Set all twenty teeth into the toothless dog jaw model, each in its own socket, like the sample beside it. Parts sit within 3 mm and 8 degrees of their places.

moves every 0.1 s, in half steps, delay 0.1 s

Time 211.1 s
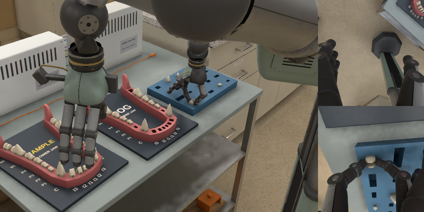C533 R541710588500600500424500565016t500482645i523596634m500516647r477595636e588585614 L473623409501600500518500598126t500576645i523426647m500426647r477426647e512533350

R500500500
R500498500
R500496500
R502494501
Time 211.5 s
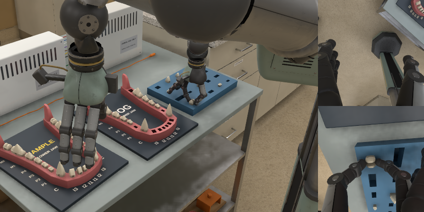C533 R541710589500600500424500565016t500482645i523595635m500516647r477595636e588585614 L473623409501600500518500598126t500576645i523426647m500426647r477426647e512533350

R502488501
R501482498
R501480498
R500482500
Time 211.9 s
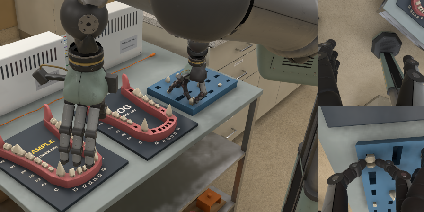C533 R541708589500600500424500565016t500482645i523595635m500516647r477595636e589583614 L473623409501600500518500598126t500576645i523426647m500426647r477426647e512533350

R496488505
R491496507
R490502509
R491506507
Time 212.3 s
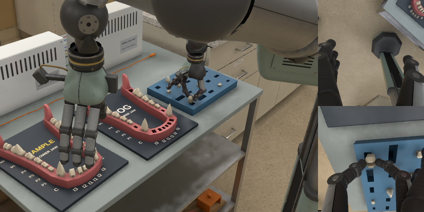C533 R540706590500600500424500565016t500482645i523595635m500516647r477595636e589582614 L473623409501600500518500598126t500576645i523426647m500426647r477426647e512533350

R496508505
R500508500e490506498
R503506499e492502499
R501502498
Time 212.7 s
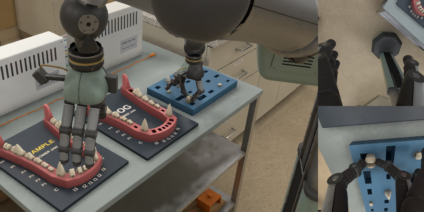C533 R538708591500600500424500565016t500482645i523595635m500516647r477595636e588583614 L473622409501600500518500598126t500576645i523426647m500426647r477426647e512533350

R501492498
R498480499500496500500
R489460502500490500500
R477448504500484500500
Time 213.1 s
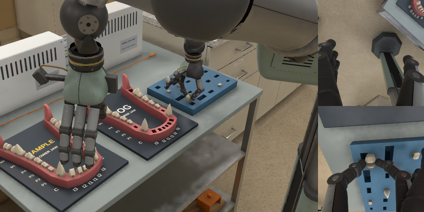C533 R538706591500600500423500564016t500482645i523595635m500516647r477595636e588582614 L473623409501600500518500598126t500576645i523426647m500426647r477426647e512533350

R466454506500476500500
R457468507500468500500
R450482509500464500500
R449494511500464500500
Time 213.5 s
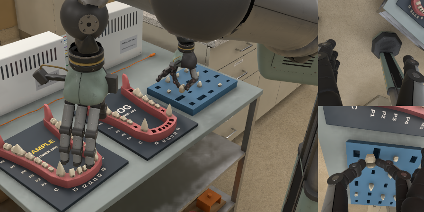C533 R529697593500600500411500546017t500482645i523595635m500516647r477595636e586580615 L473623409501600500518500598126t500576645i523426647m500426647r477426647e512533350

R450498509500466500500
R452498508502466501500
R452498508501464503500
R450498509499464502500
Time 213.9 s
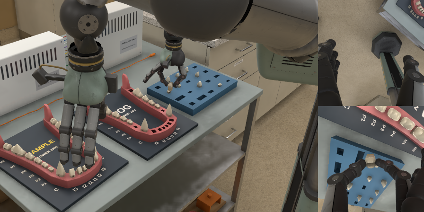C533 R518696595499600500402499521017t500482645i523595635m500516647r477595636e580585614 L473623409501600500518500598126t500576645i523426647m500426647r477426647e512533350

R452498510500464500500
R450498509502464501500
R450498509502464501500
R452498510499466502500
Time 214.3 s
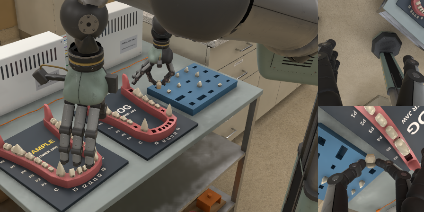C533 R507696597499600500400499494017t500482645i523595635m500516647r477595636e572589612 L473623409501600500518500598126t500576645i523426647m500426647r477426647e512533350

R452498510499466502500e455506489
R452498510499464502500e456508488
R452498510502464501500e454510485
R452500508500466500500
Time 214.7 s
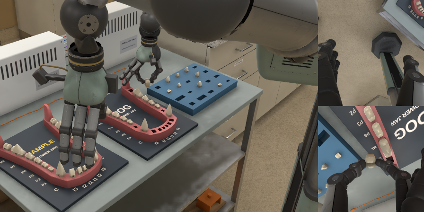C533 R496696599498600499406498467017t500482645i523595635m500516647r477595636e564591609 L473623409501600500518500598126t500576645i523426647m500426647r477426647e512533350

R450500507500466500500
R454506508500466500500t500503499m500497499r500503498
R463516508499472502500
R472522507501480503500
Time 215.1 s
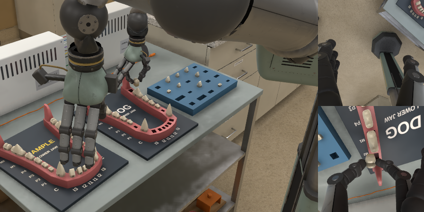C533 R485698601498600498417498445017t500482645i523595635m500516647r477596635e553593605 L473623409501600500518500598126t500576645i523426647m500426647r477426647e512533350

R486522503502488501500
R496514500
R501506498
R503500499
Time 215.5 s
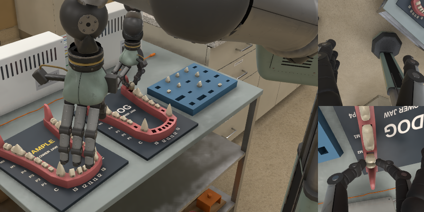C533 R482702602498600499421498438017t500482645i523595635m500516647r477597634e549595602 L473623409501600500518500598126t500576645i523426647m500426647r477426647e512533350

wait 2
R502500501
R502502501503502503500
R503504499
R503504499
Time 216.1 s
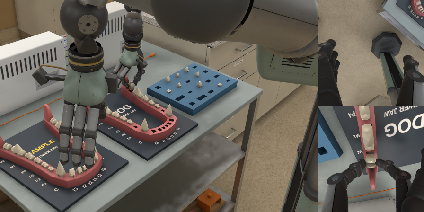C533 R482703602497600500421498439017t500482645i523595635m500516647r477597634e549596602 L473623409501600500518500598126t500576645i523426647m500426647r477426647e512533350

R501506498
R501506498
R503506499
R502506501
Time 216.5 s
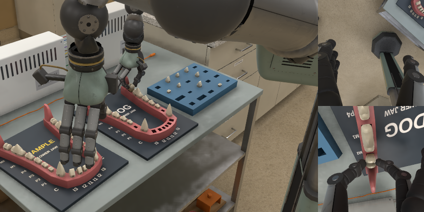C533 R482704602497600500421497439017t500482645i523595635m500516647r477597634e549597602 L473623409501600500518500598126t500576645i523426647m500426647r477426647e512533350

R502508501
R503508499
R501506498
R501502498
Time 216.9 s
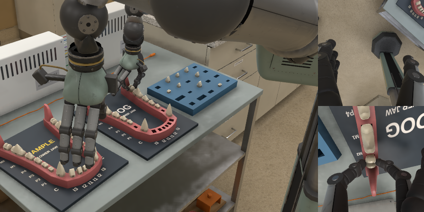C533 R482706602497600500421497439017t500482645i523595635m500516647r477597634e549598601 L473623409501600500518500598126t500576645i523426647m500426647r477426647e512533350

hold
hold
hold
R503496499t500502500m500498500
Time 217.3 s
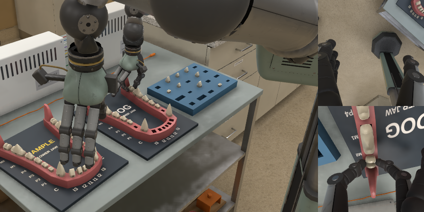C533 R482707602497600500421497439017t500482645i523595635m500516647r477597634e548598601 L473623409501600500518500598126t500576645i523426647m500426647r477426647e512533350

Rt500499500m500499500
Rm500501500
Rt500499500
R503494499t500499500m500501500
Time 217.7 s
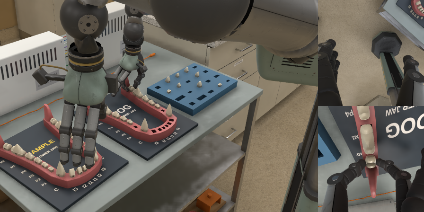C533 R482706602497600500421497439018t500481645i523595635m500517647r477597634e549598601 L473623409501600500518500598126t500576645i523426647m500426647r477426647e512533350

R503492499t500498500m500502500
R502484501t500497500m500503500
R503476499i500503498r500502498
R508462501500496500500i500506496r500503497
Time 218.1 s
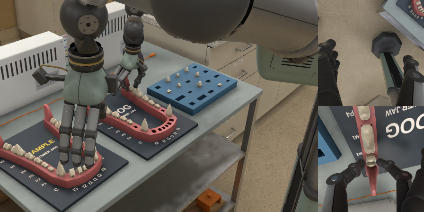C533 R482705602497600500421497439022t500479645i523595635m500519647r477597634e549597601 L473623409501600500518500598126t500576645i523426647m500426647r477426647e512533350

R520454503500492500500i500506495r500504496
R536462507500482500500i500504497
R552480511501472498500t500503500i500502498m500497500r500503498
R561492514499468497500t500504499i500502498m500495499r500501500
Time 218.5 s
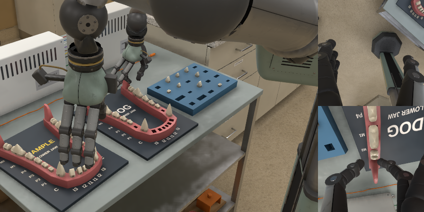C533 R486697603497600500425498433025t500478645i523600632m500520647r477601630e555592606 L473623409501600500518500598126t500576645i523426647m500426647r477426647e512533350

R565496514498464499500i500500499m500495498r500497503
R567498514500462500500t500501499i500502498m500498499r500499500
R567500514500464500500t500501500i500504496m500501500r500501499
R567498514500464500500i500504496r500504497
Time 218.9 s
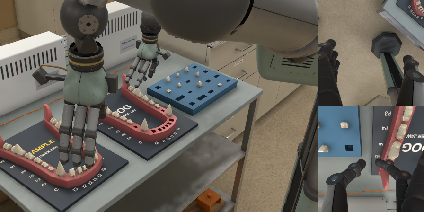C533 R499696606497600500446498416017t500481645i523598633m500516646r477600632e566588611 L473623409501600500518500598126t500576645i523426647m500426647r477426647e512533350

R567498514501464498500m500501501
R567498514501462498500r500502498
R567498514498462499500i500506494
R569498515498464499500
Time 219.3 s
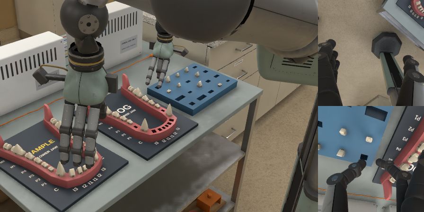C533 R513696610498600500471499404018t500481645i523598633m500517647r477602629e576583614 L473623409501600500518500598126t500576645i523426647m500426647r477426647e512533350

R566498516500464500500
R567498514500464500500i500504496
R565498514500464500500
R567498514501462498500
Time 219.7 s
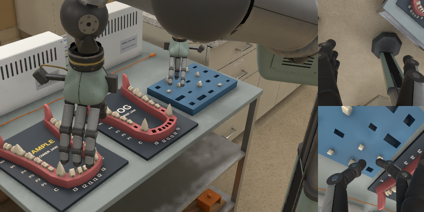C533 R526696613499600499495499400018t500481645i523599632m500517647r477602629e586576616 L473623409501600500518500598126t500576645i523426647m500426647r477426647e512533350

R566498516500462500500
R567498514500464500500
R567498514500464500500i500504496
R567498514500462500500
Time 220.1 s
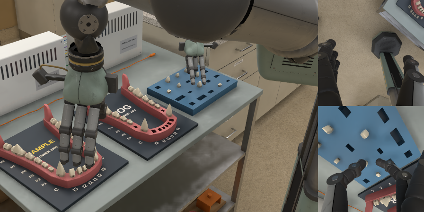C533 R542696617500600499526499403018t500481645i523598633m500517647r477602629e594570616 L473623409501600500518500598126t500576645i523426647m500426647r477426647e512533350

R569498515500462500500
R567498514502464501500
R568498513502464501500i500504496
R565502514500464500500
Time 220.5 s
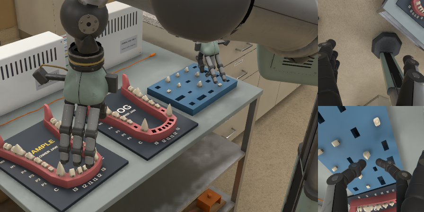C533 R556696621500600499552500414018t500481645i523598633m500517647r477602629e600563615 L473622409501600500518500598126t500576645i523426647m500426647r477426647e512533350

R565508514500464500500
R553518511500470500500
R541526509500478500500i500504496
R525524503500488500500
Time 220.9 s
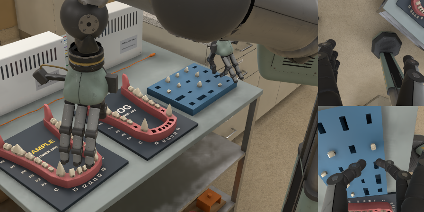C533 R569698624500600500572500431018t500481645i523598633m500517647r477602629e603559614 L473622409501600500518500598126t500576645i523426647m500426647r477426647e512533350

R513516500502494501500
R503508499
Ri500504496
hold
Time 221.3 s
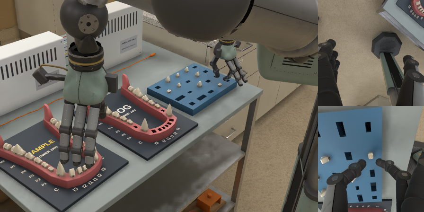C533 R572703625500600500576500435018t500481645i523598633m500517647r477602629e602561615 L473623409501600500518500598126t500576645i523426647m500426647r477426647e512533350

hold
hold
R501510498i500504496
R500522500
R500530500
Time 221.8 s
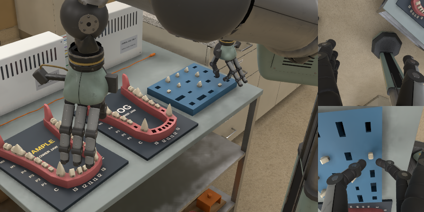C533 R572704625500600500576500435018t500481645i523597634m500517647r477602629e602562615 L473622409501600500518500598126t500576645i523426647m500426647r477426647e512533350

R501530498t500501500i500505495m500498500
R503522499t500505500m500495500
R501512498500500500500m500495500
Rt500505500m500494500
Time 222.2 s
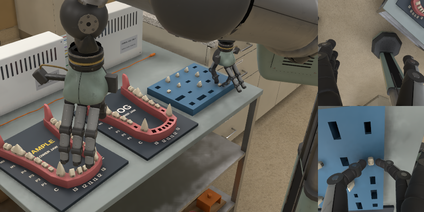C533 R572710625500600500576500435015t500483645i523597634m500515647r477602629e599567615 L473623409501600500518500598126t500576645i523426647m500426647r477426647e512533350

Rt500505500m500495500
Rt500501500m500498499
Rt500501499i500503497m500497498r500497502
Ri500502498r500495504
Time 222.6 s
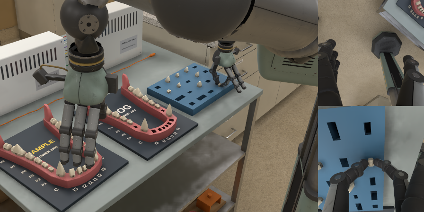C533 R572710625500600500576500435009t500486645i523598634m500512647r477602629e599568615 L473623409501600500518500598126t500576645i523426647m500426647r477426647e512533350

Rr500495504
Ri500502498
Rr500497502
hold
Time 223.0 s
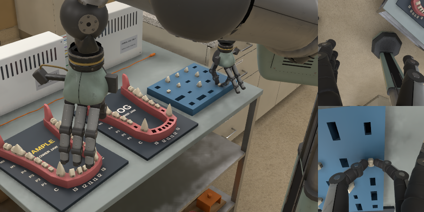C533 R572711625500600500576500435009t500485645i523595636m500512646r477597634e599568615 L473623409501600500518500598126t500576645i523426647m500426647r477426647e512533350

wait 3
R503498497
R503496497
R503494499
R503488499
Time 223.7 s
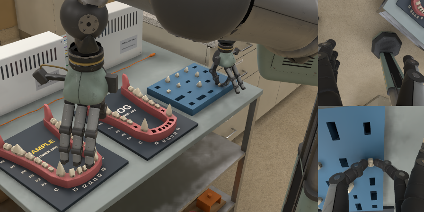C533 R572710625500600500576500435009t500485645i523594636m500512646r477595635e599567615 L473623409501600500518500598126t500576645i523426647m500426647r477426647e512533350

R503482499
R503480499
R500482500
R496488500
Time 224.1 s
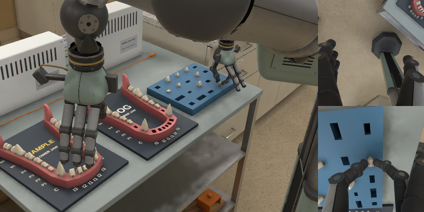C533 R573708625500600500576500435009t500485645i523594636m500512646r477595635e600565615 L473622409501600500518500598126t500576645i523426647m500426647r477426647e512533350

R494494504
R493502506
R493506506
R497508503
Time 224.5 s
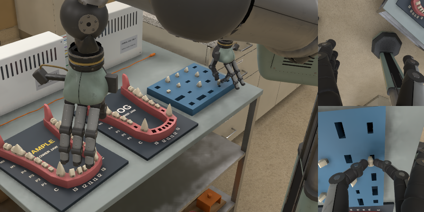C533 R571707626500600500576500435009t500485645i523594636m500512646r477595635e600565615 L473623409501600500518500598126t500576645i523426647m500426647r477426647e512533350

R500508500
hold
hold
R501490498
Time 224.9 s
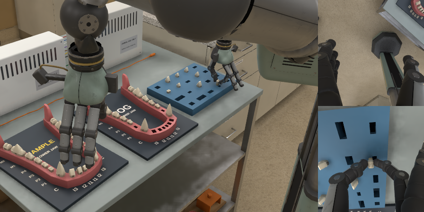C533 R571708627500600500576500435009t500485645i523594636m500512646r477595635e599566615 L473623409501600500518500598126t500576645i523426647m500426647r477426647e512533350

R498476495
R489454485500508500500
R477438470500516500500e527464495
R458438452500524500500
